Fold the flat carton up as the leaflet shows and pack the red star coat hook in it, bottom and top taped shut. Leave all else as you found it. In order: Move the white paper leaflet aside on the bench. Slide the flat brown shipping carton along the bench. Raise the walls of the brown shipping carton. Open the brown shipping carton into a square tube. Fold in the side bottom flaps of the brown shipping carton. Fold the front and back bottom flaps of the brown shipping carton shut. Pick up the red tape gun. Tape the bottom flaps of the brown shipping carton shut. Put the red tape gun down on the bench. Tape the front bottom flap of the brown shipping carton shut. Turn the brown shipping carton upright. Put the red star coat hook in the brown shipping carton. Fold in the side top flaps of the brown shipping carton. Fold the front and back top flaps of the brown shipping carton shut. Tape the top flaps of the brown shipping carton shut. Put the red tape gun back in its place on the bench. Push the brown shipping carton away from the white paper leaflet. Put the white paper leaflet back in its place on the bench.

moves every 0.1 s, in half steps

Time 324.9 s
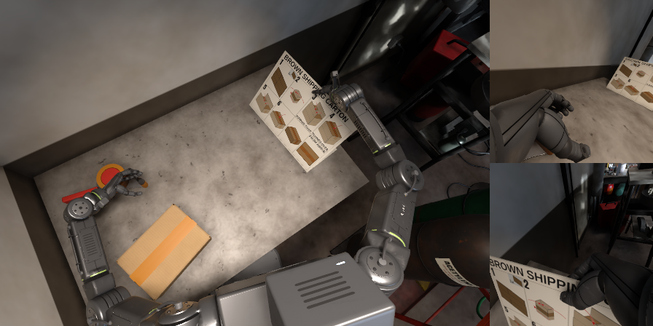C569 R590705400438570536573535558004t513527604i518543606m503544605r489543603l476546592e630670301 L429726309578561511516497401059t513497604i518425605m503425605r490424602l477425592e431703214

Rt501517495i499494497m500498498
Rt503528490i499489494m501496497
Rt504534483i499486492m501494497r500499500
Ri499486491
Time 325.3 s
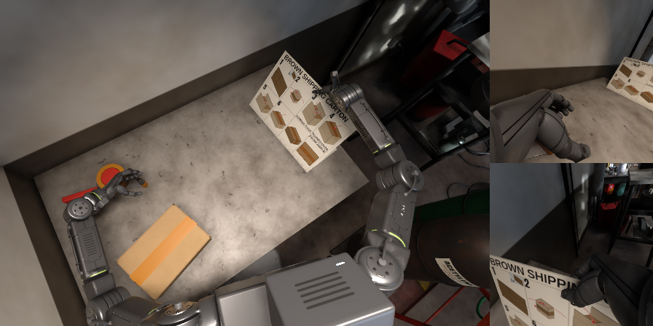C569 R590705400438570535573536558000t513532604i517542605m504542603r489541602l476542592e630670301 L429726309578561511516497401059t513497604i518425605m503425605r490424602l477425592e431703214

Rt504533483i499484491m500495498r500498500l501498500
Ri499482491r501495498
R497498495504502499500t503531484
R487490488505502497500m500494497r502494497
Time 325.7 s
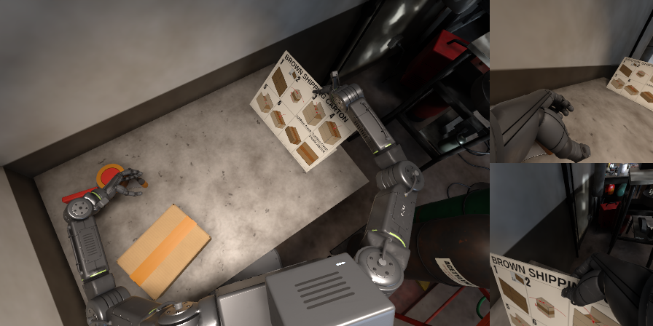C569 R590705400438570535573535559000t513533604i517543605m504542604r489540602l477540592e630670301 L429726309578561511516497401059t513497604i518425605m503425605r490424602l477425592e431703214

R475480479508502492500
R461468467511502489500i499480489
R453460459512502485500
R448458453514502485500e506490500
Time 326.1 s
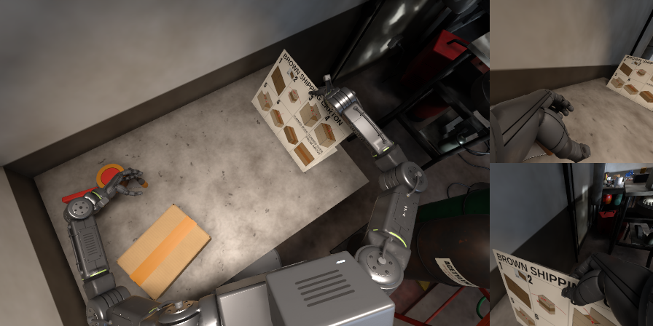C569 R584701395443572540576526560000t513533604i517543605m503542604r490540602l477540592e632669299 L429726309578561511516497401059t513497604i518425605m503425605r490424602l477425592e431703214

R453454459512500487500
R461446467509500490500
R475432479506500493500
R487416488
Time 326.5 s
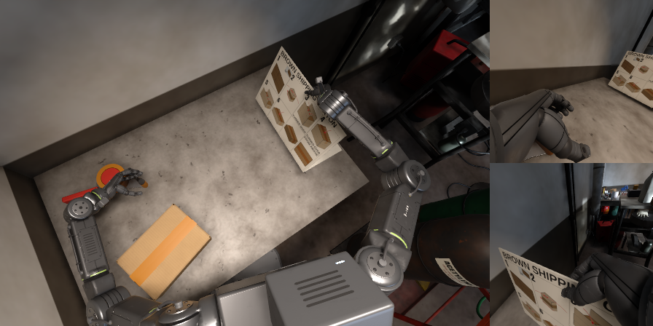C569 R578692390448573544577518561000t513533604i517543605m503541603r490539602l477540592e633667300 L429726309578561511516497401059t513497604i518425605m503425605r490424602l477425592e431703214

R490420483500492500500i498481490r501496498
R486446465497476505500
R480474449494464509500
R477492438493456511500
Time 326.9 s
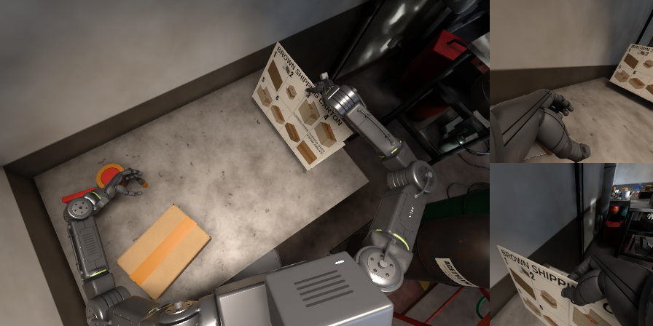C569 R575683385441572536568521570000t514533605i518543605m503541603r490540602l477540592e635664299 L429726309578561511516497401059t513497604i518425605m503425605r490424602l477425592e431703214

R474498435491452512500
R472498433491452510500e534488472
R471498432491452510500
R471498432492452508500
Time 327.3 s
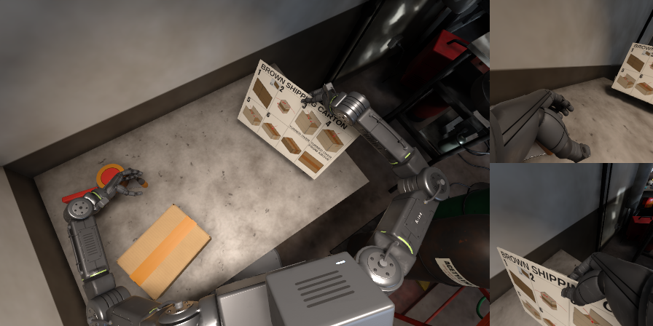C569 R569683373430570515546528584000t514533605i518543605m503541603r490539602l477540592e641663294 L429726309578561511516497401059t513497604i518425605m503425605r490424602l477425592e431703214

R471500430492450508500
R470500428490450508500
R466500425490450506500t502531483i498482490
R463498422493452504500
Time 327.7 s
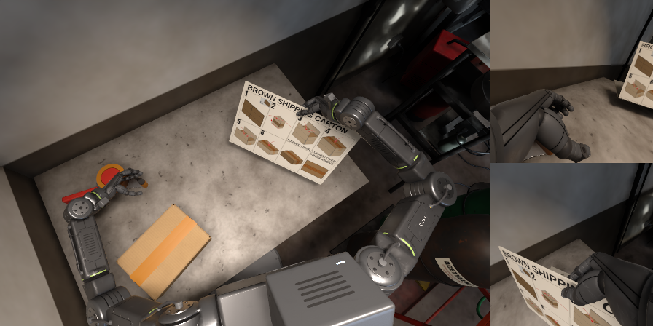C569 R564684361427568492521533592000t513533605i518543605m503541603r490539602l477540592e644662291 L429726309578561511516497401059t513497604i518425605m503425605r490424602l477425592e431703214

R461498419495452503500
R461498415495450503500
R458500410498450501500
R455500405500450500500
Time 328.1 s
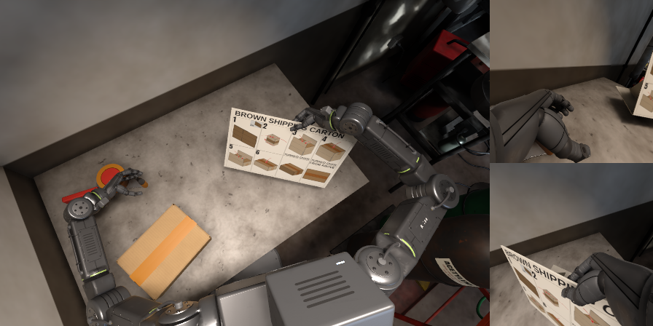C569 R557684346432567471494535594000t513533604i517543605m503541603r490539602l477540592e646662289 L429726309578561511516497401059t513497604i518425605m503425605r490424602l477425592e431703214

R452500400504450499500
R450498393508452500500
R449498389512452501500
R448498385514454502500
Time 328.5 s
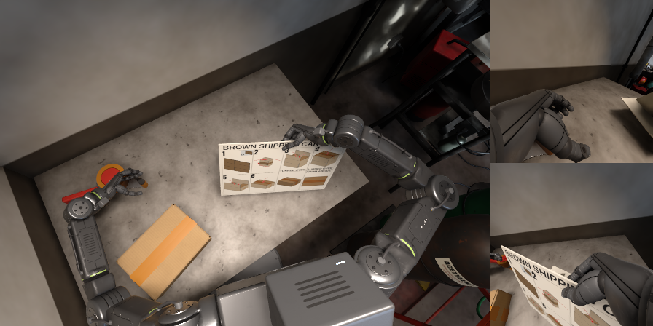C569 R549684329442569457469530590000t513533604i517543605m503541603r490539602l477540592e646663288 L429726309578561511516497401059t513497604i518425605m504425605r490424602l477425592e431703214

R447498382518454503500
R443498379519456505500e494506507
R453498398517464507500
R472498435511476505500t501530484i499482491m501494496
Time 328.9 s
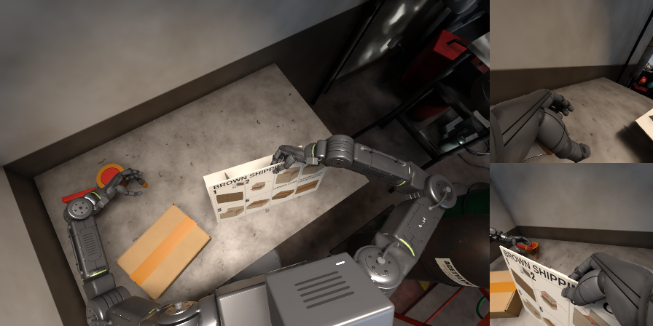C569 R541684310451573453449519584000t513533604i517543605m503541603r490539602l477540592e645664289 L429726309578561511516497401059t513497604i518425605m503425605r490424602l477425592e431703214

hold
R499500489
hold
R501498498
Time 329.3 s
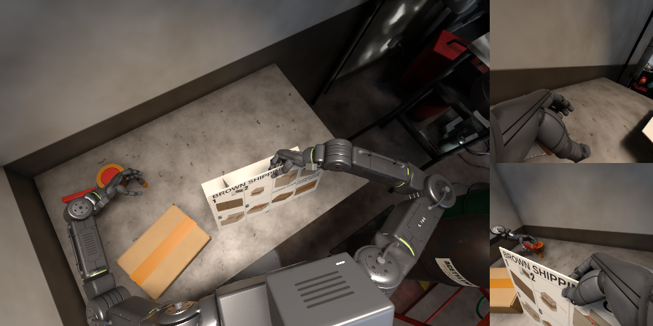C569 R540684308452573452446518582000t513533604i517543605m503541603r490539602l477540592e645664289 L429726309578561511516497401059t513497604i518425605m503425605r490424602l477425592e431703214

R499498498500498500500
R487508488500488500500
R476522481500476500500
R478542482500476500500
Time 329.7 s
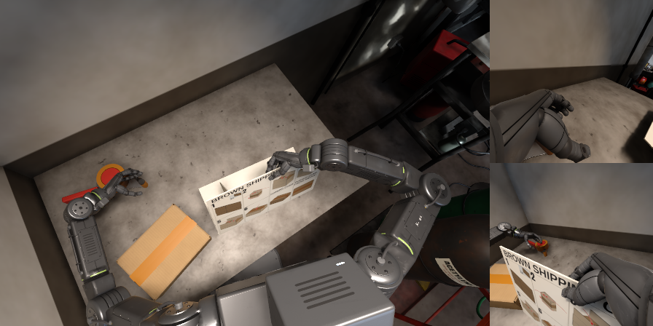C569 R537687306456573448439518577000t513533604i517543605m503541603r490539602l477540592e643666291 L429726309578561511516497401059t513497604i518425605m504425605r490424602l477425592e431703214

R486554490
R491562502499496498500
R489560511495500497500
R478552527492500492500
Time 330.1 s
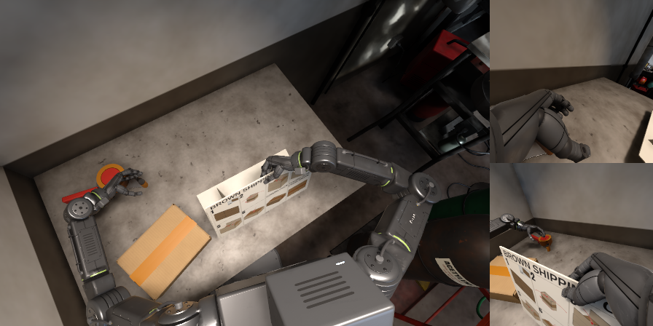C569 R535697307459573445436520575000t513533604i517543605m503542603r490539602l477540592e641671292 L429726309578561511516497401059t513497604i518425605m503425605r490424602l477425592e431703214

R466544541489500489500
R460538549485500486500
R458536549485502486500
R464530542487502488500
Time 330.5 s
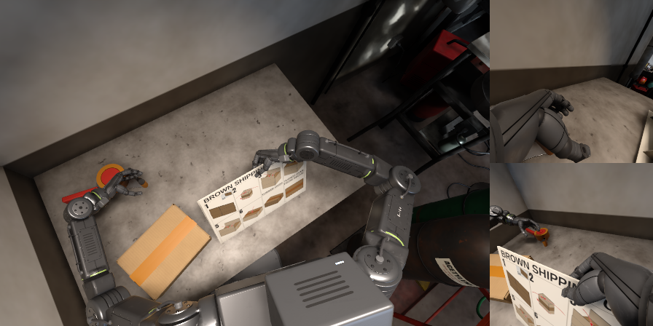C569 R529704315464571439438531572000t513533604i517543605m503542603r490539602l477540592e631675298 L429727309578561511516497401059t513497604i518425605m503425605r490424602l477425592e431703214

R473526532490502491500
R483516518
hold
R499508504501500498500
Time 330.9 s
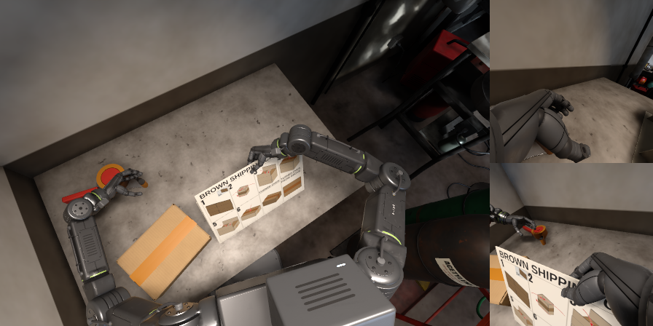C569 R526705318466569436439535571000t514532605i517543605m504541603r490539602l477540592e625677301 L429726309578561512516497401059t513497604i518425605m504425605r490424602l477425592e431703214

R499508502
hold
hold
Rt499517493i499491496m500498499r500499499 L500494500
R500506500t500501500i500501500m500501500r500501500 L499488498
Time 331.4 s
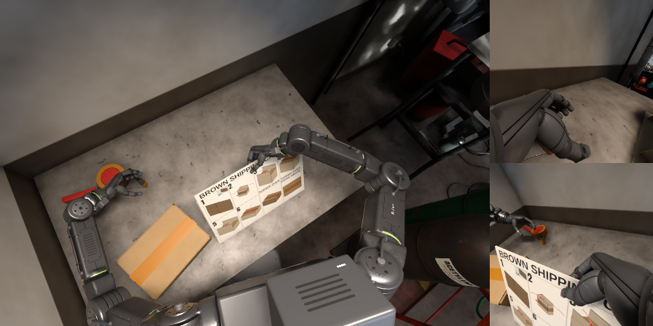C569 R526705318466569436439536571000t514532605i517542605m504541603r490538601l477540592e625677302 L429726309578561511516497401059t513497604i518425605m503425605r490424602l477425592e431703215

R497494505t500499500l500501500 L493470496
R491478510t500499500i500502500m500502500r500502500l500502500 L490454491e476474488
R482450520t499499499i500503500m500503500r500503500l500503500 L487438488e465460482
R474426526t500499499i500503500m500503500r500504500l500504500 L485430486e465456482
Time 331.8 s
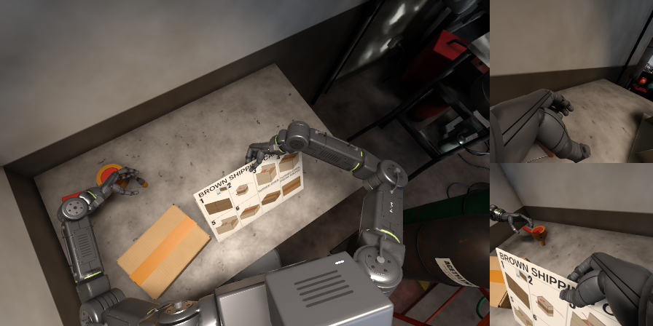C569 R524703320467569436439536571002t514529605i517544605m504542602r490540601l477542592e623676303 L427720308578561511517497401059t513497604i518425605m503425605r490424602l477425592e428699213

R468408535t499493499i500510500m500510501r500513501l500512500 L483426485
R473404540t499489500i500514500m500512502r500517501l499516500e457442536 L483426485e472458490
R509418550t499484500i500515500m500515502r500519501l499518501e487438524 L485434488e470454488
R548440554t499483500i500519500m500517502r500518500l500519501e519440507 L489444489
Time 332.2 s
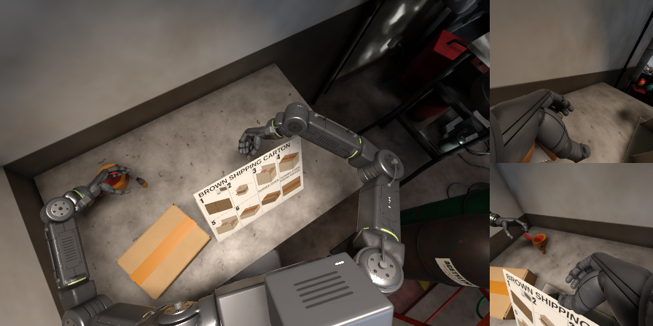C569 R520688327467570436439536571025t513519605i517557605m503555604r490556602l476557592e617668308 L424708306578561511517497401059t513497604i518425605m503425605r490424602l477425592e422692210

R556466540t499482500i500520500m500518501r500519500l500518500e528460497 L496464493
R538484520t499484500i500519500m500520501r500515501l500518497e518480496 L502480494500500500500
Rt500489500m500515500r499514500l500512496
hold
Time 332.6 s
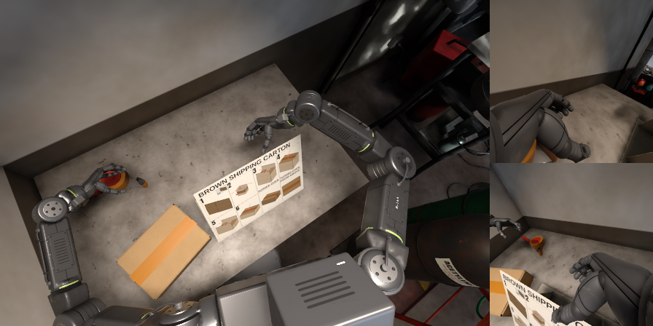C569 R527684332466570436439536571067t512500605i517580605m503577606r490577603l476579590e621663308 L424704305578561511517497401059t513497604i518425605m503425605r490424602l477425592e420689209

hold
hold
R503498497
hold
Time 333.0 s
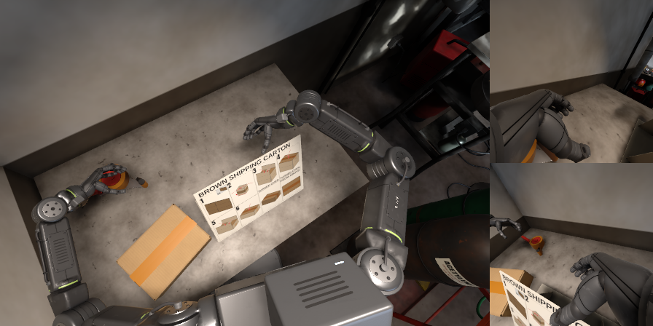C569 R527684332467570436440536571071t513497605i517581605m503580605r489581602l477579590e621663308 L423704305578561511517497401059t513497604i518425605m504425605r490424602l477425592e420689209

hold
L502498499
hold
hold
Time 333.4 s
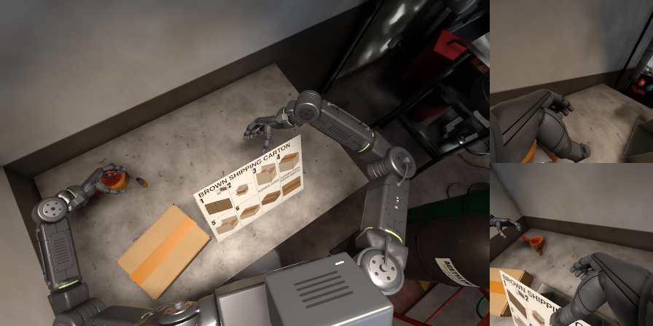C569 R527684332467570437440536571071t513497605i517581605m503580605r489581602l477579590e621663308 L423704305578561511517497401059t513497604i518425605m504425605r490424602l477425592e420689209

hold
hold
hold
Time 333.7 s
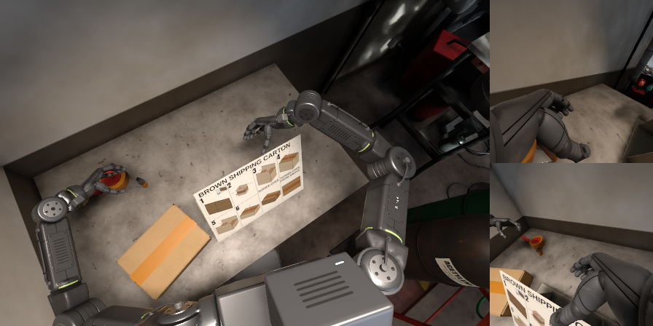C569 R527684332467570437440536571071t513497605i517581605m503580605r489581602l477579590e621663308 L423704305578561511517497401059t513497604i518425605m503425605r490424602l477425592e420689209

L503498497
hold
hold
L502498499
done
